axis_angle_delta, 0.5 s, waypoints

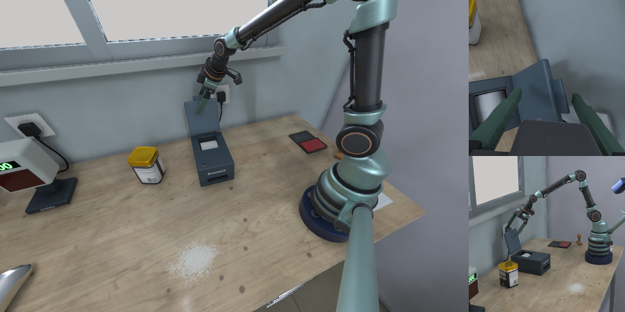R 540 42 222, 57 4 -82, 60 -70 38, 80. Camera 36 399 511, 49 -53 -69, -73 -68 0

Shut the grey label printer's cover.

position: -6.4 3.9 -0.8; rotation: 0.87 0.36 0.34 3.4
